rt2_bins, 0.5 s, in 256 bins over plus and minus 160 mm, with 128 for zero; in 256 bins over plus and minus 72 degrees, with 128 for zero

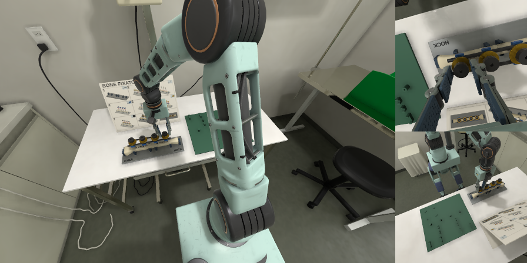R 462 171 898, 0 -3 -100, -2 100 -3, 36. Base. Camera -5 115 1421, 62 -16 -76, -26 -97 0

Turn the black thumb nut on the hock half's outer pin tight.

0 128 128 128 128 128 142 208 128 128 128
